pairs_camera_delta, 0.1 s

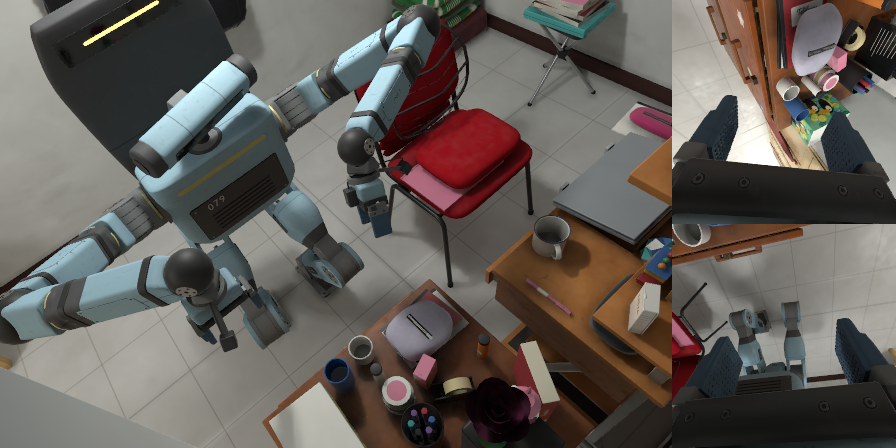R -197 173 893, 21 56 80, -77 60 -22, 94. L 86 -2 1033, 26 90 36, 24 30 -92, 84. Camera 1191, -21 -56 -80

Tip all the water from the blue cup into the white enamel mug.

R: position x=+0 y=+0 z=+0 | L: position x=-13 y=+36 z=-4 rotation rx=-1.0 ry=+15.6 rz=+5.6
